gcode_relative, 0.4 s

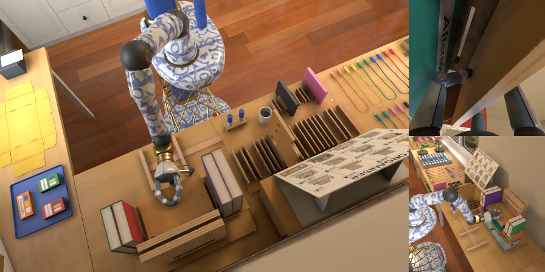R 688 -271 213, 98 -20 4, -6 -10 99, 6, tips 0 -16 145, 7 6 141, -4 6 141. Base. Camera 929 -170 1129, -42 9 -90, 39 92 -9

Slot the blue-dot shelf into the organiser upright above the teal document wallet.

G91 G1 X9.7 Y-0.4 Z1.0 A0.0 B0.0 C0.0 S1.7
